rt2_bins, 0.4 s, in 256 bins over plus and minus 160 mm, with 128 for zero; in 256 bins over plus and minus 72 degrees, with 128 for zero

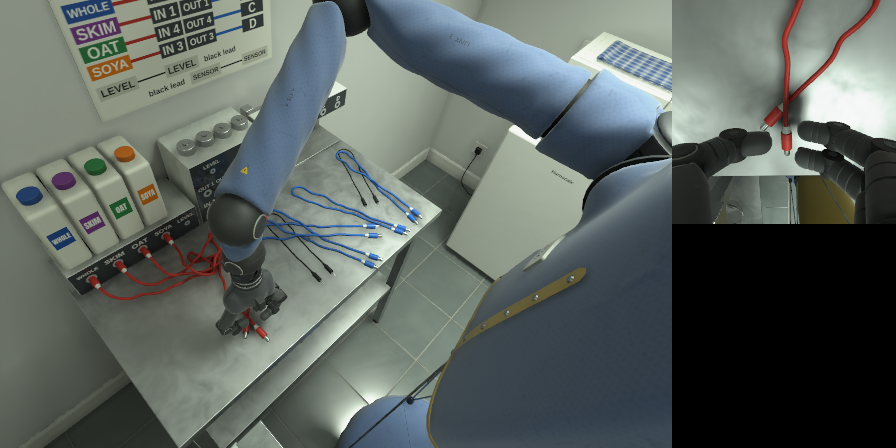R 562 138 55, 0 1 -100, -21 -98 -1, 24, tips 0 -24 159, 15 23 160, -15 22 160. Base. Camera 244 391 898, 31 -55 -77, -80 -59 10

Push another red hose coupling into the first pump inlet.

0 118 125 123 128 128 139 216 128 128 128 128 128 128 128 128 128 128 128 128
